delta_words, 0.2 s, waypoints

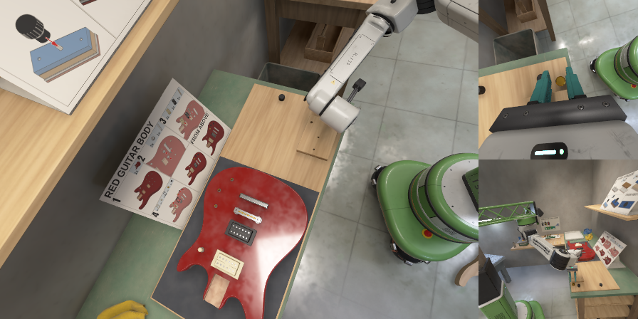R 227 752 455, 29 78 55, 89 0 -46, 31. Base. Camera 1678, -17 92 36, 98 18 0

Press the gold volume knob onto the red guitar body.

R right 0 B500500500
